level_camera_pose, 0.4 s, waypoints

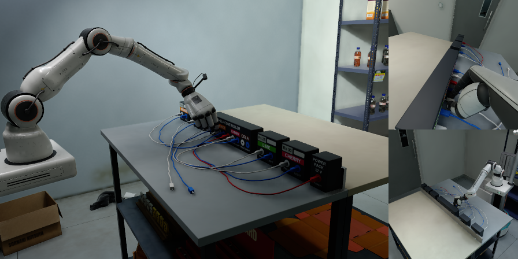R 76 440 1494, 34 92 18, 37 5 -93, 0, tips 20 51 177, 22 81 179, 9 63 90, -15 61 80, -32 60 72. Base. Camera 492, -1 28 96, 100 4 0
R519610623534592518537505407000t500500500i500500500m500500500r500500500l500500500 B500500500

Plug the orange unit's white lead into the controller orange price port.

R517611622534592518537505407005t499496500i500505500m500500501
